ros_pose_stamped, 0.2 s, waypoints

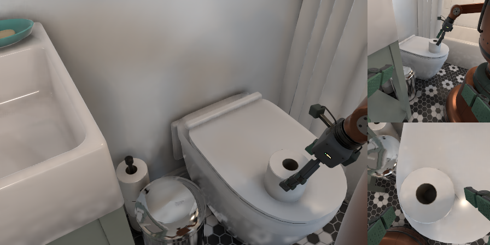R 184 -497 542, 37 -17 -91, -43 -91 0, 138. L 470 46 742, -33 -85 -42, -88 44 -19, 138. Camera 317 61 1194, 21 -70 -69, -97 -26 -4
right_pose: {position: {x: 0.1837, y: -0.4969, z: 0.5424}, orientation: {x: 0.955, y: -0.214, z: 0.203, w: 0.043}}
right_gripper: {position: 0.1380}
left_pose: {position: {x: 0.4703, y: 0.0458, z: 0.7420}, orientation: {x: 0.399, y: -0.741, z: 0.351, w: 0.410}}
left_gripper: {position: 0.1380}

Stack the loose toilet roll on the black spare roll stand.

right_pose: {position: {x: 0.1972, y: -0.5036, z: 0.5127}, orientation: {x: 0.955, y: -0.214, z: 0.203, w: 0.044}}
left_pose: {position: {x: 0.4701, y: 0.0459, z: 0.7422}, orientation: {x: 0.399, y: -0.741, z: 0.351, w: 0.410}}
